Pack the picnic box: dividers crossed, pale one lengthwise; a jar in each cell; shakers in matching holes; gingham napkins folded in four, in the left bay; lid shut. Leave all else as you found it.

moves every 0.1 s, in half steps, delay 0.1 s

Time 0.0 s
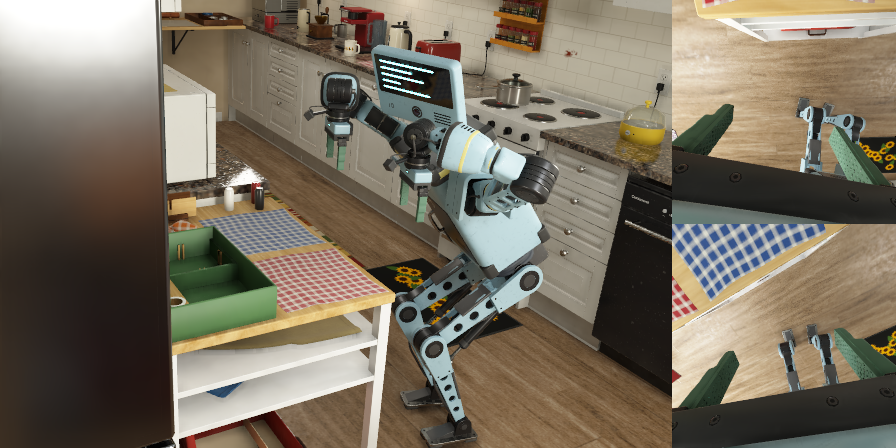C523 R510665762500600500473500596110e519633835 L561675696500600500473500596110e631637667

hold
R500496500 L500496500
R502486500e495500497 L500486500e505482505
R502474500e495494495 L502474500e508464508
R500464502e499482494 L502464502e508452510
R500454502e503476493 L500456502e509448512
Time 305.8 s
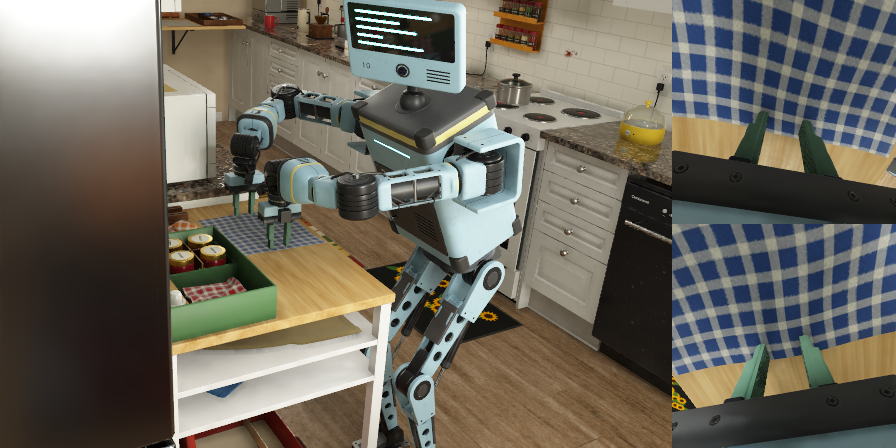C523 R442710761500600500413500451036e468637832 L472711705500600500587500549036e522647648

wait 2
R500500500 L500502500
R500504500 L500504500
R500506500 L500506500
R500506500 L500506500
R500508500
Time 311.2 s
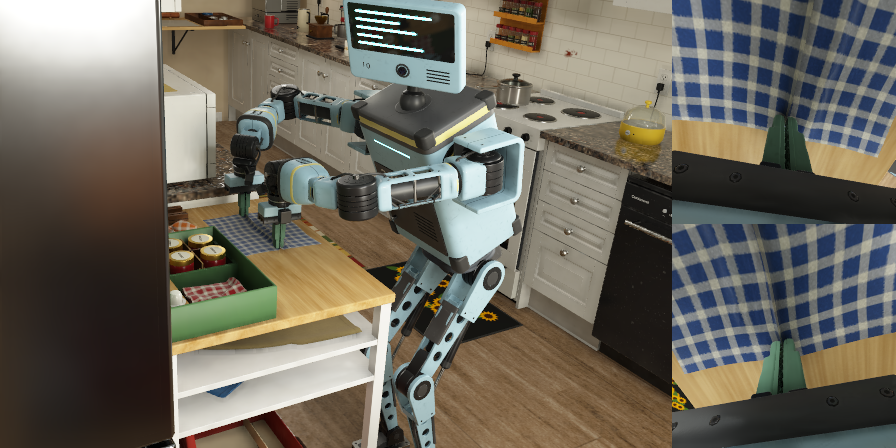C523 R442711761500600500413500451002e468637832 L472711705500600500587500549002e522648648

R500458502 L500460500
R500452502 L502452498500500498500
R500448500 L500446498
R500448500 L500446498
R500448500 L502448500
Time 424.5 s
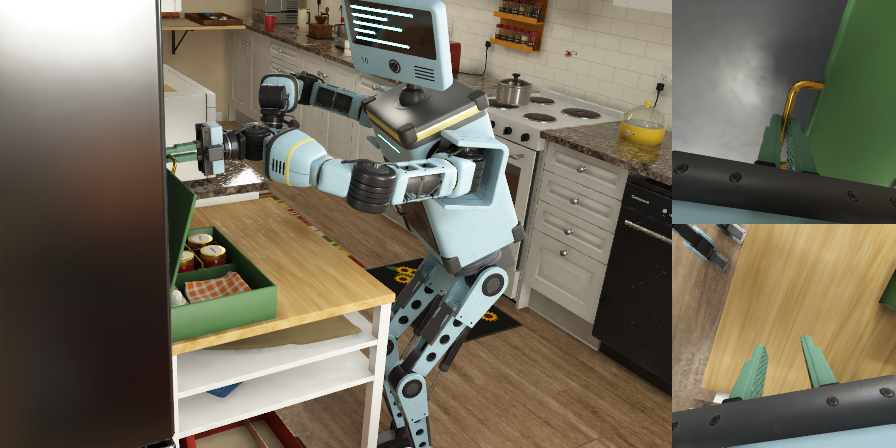C523 R463671749502598478460481411039e480626836 L414623624414506449506600502008e528629616

L530508516503500497500
L530508516503500497500
L530510516503500497500
L530510516503500497500
L530512516503500497500
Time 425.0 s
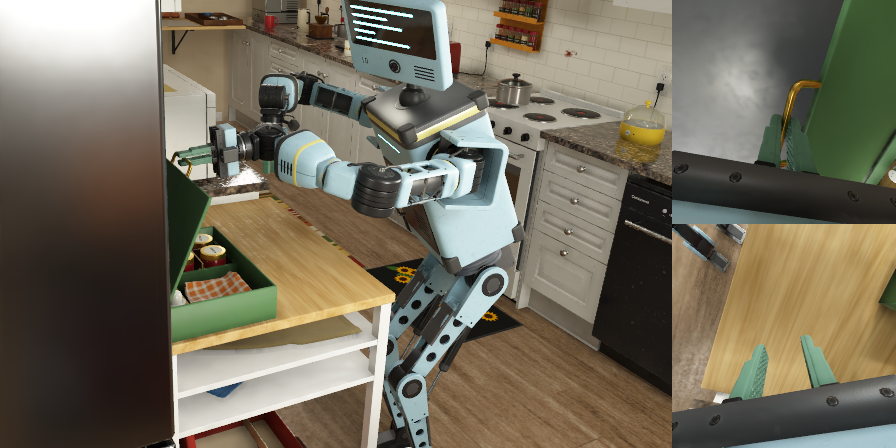C523 R463671749502598478460481411039e480626836 L421626629415510449509600505008e530630613

L530512516503500497500
L530514514503500495500
L528514514e510494492
L528516514503500497497e507498494
L528518514503500497506
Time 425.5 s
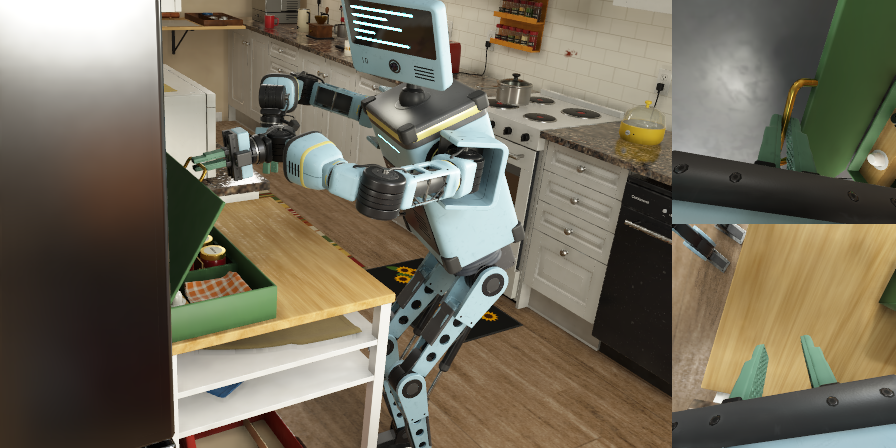C523 R463671749502598478460481411039e480626836 L428630633415514449512599506008e533631611

L527518512503500495500
L527520512503500495500
L525520513503500497500
L525522513503498495500
L525524511503500495500
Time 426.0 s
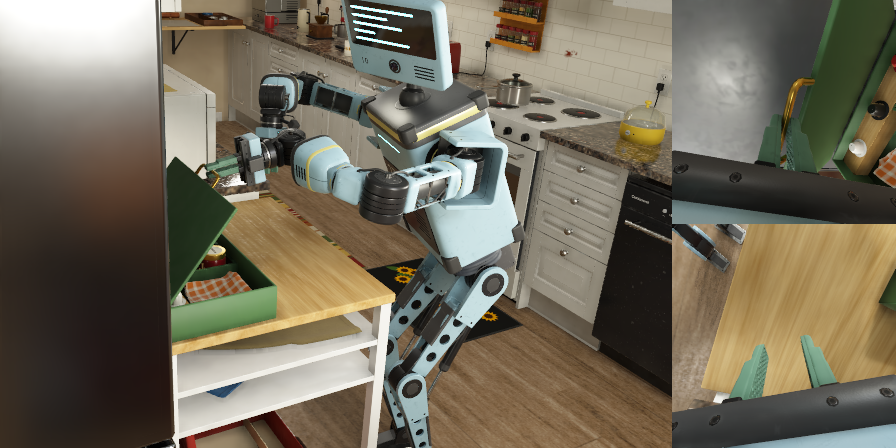C523 R463671749502598478460481411039e480626836 L434635637415518450515598508008e534633610

L525524511503500495500
L520522508
L515518505502498498500
L511514504
L506510501502500498500
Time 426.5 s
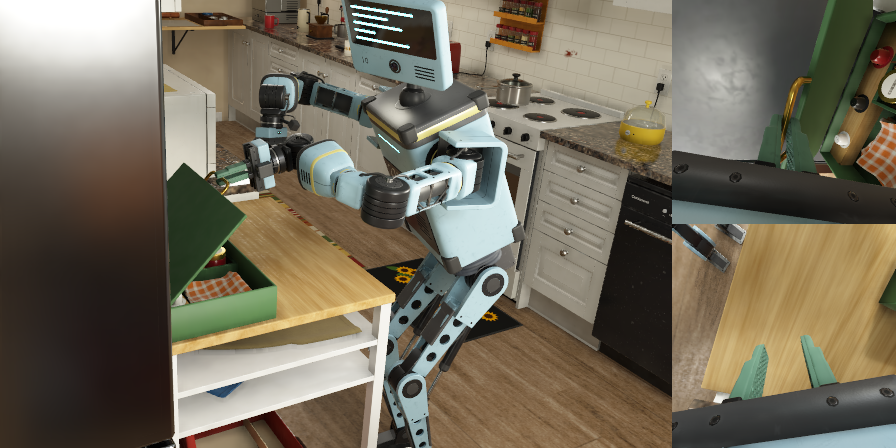C523 R463671749502598478460481411039e480626836 L440640640416521450518598511008e535635609

L504506499
hold
hold
L503504497
L506508499
L509512502502498498500
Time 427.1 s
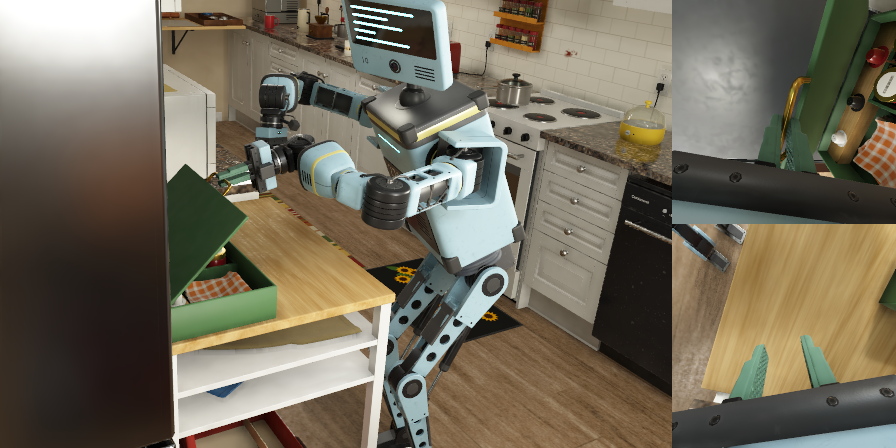C523 R463671749502598478460481411039e480626836 L441641640416522451519598511008e535635609

L511516504
L516522507501500496500e503500497
L518528508503500495500
L518530508503500495500
L518532508503500495500
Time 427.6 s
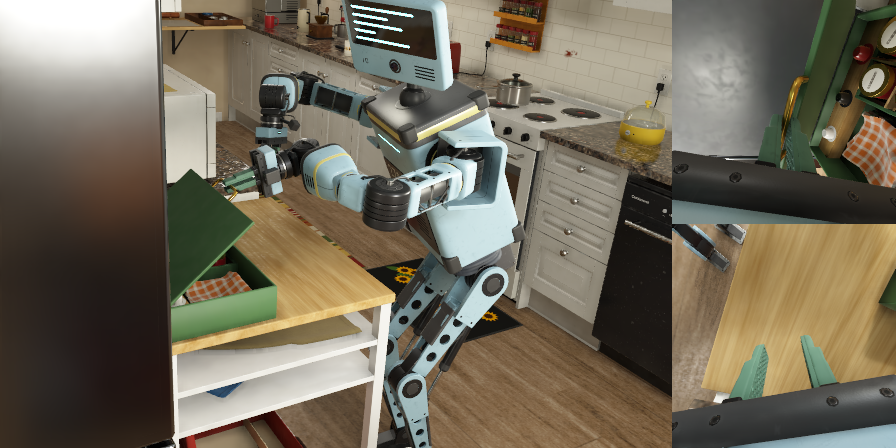C523 R463671749502598478460481411039e480626836 L444646643417525451521597512008e536636608

L518534508503500495500
L518532508503498495500
L516534507503498495500
L516534507503500495500
L514534507503500495500
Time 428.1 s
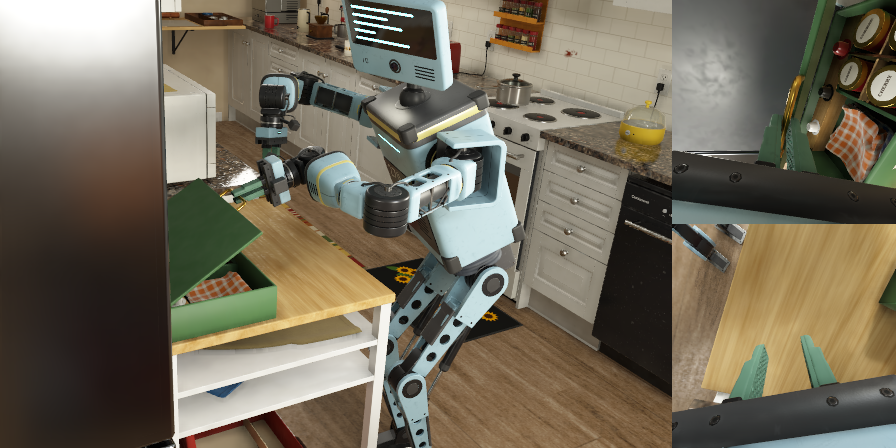C523 R463671749502598478460481411039e480626836 L449653645418528451524596514008e536640608

L513534505503500495500
L513536505503500495500e500508500
L511536506501500496500
L511536504501500496500
L509536504503500493500
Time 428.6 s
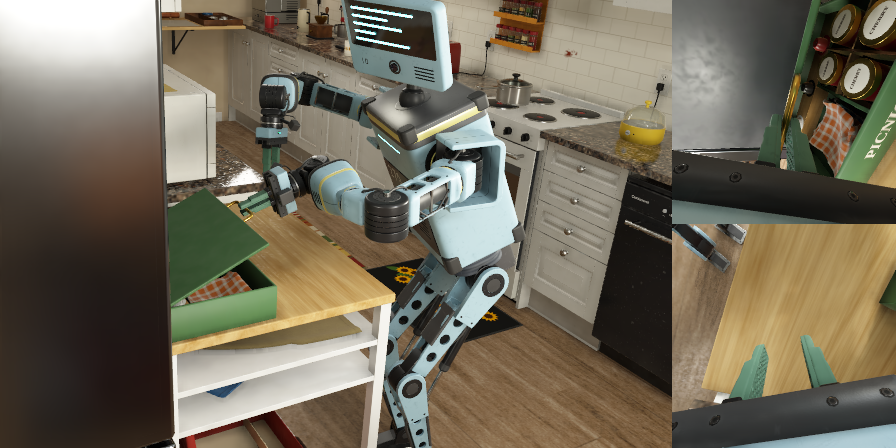C523 R463671749502598478460481411039e479626836 L453662648418532452527595516008e536643608

L509536504
L509538504501498496500
L507538503501498496500
L507536503501500496500
L505538503501500496500
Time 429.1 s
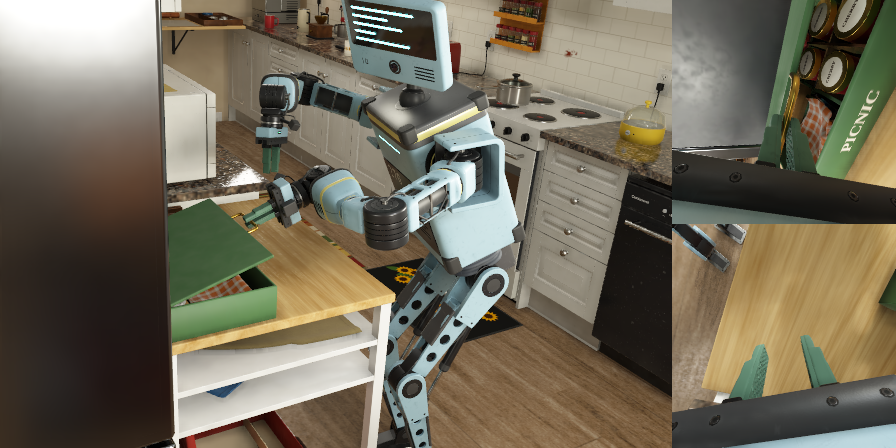C523 R463671749501598478460481411039e479626836 L456671649420536452531593518008e537647609

L504538501501500496500
L504538501501500496500e500510502
L502538502501500496500e500508502
L502538502
L500538500501500496500
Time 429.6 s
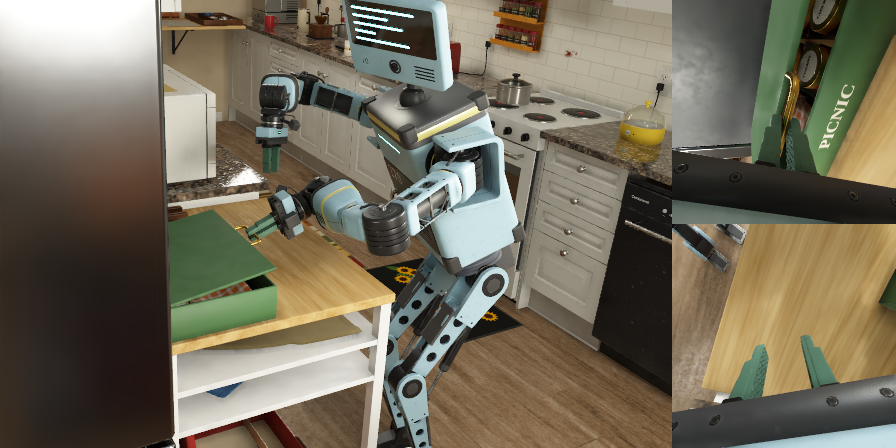C523 R463671749501598478460481411039e480626836 L457680650420538453533592520008e537651609

L500532500
L500524500
L498518498
L498510498
L498504498
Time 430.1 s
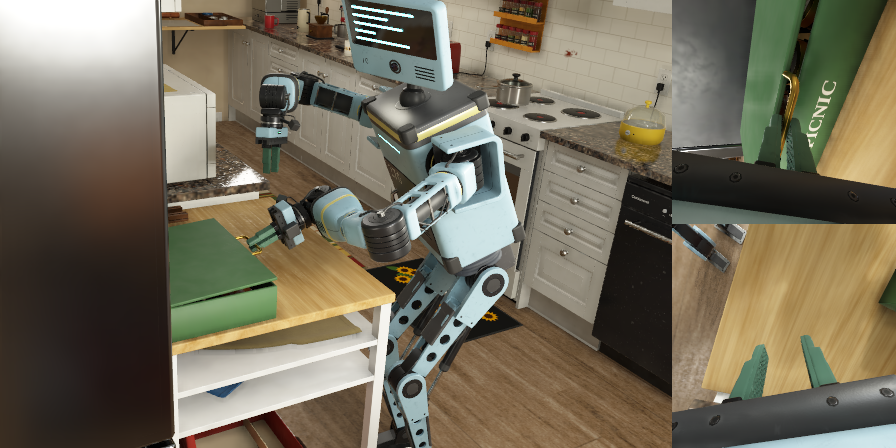C523 R463671749501598478460481411039e480626836 L458687651421540453534592520008e537654610

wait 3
L498502498
hold
L498504498
L496506499500500498500
L496508499
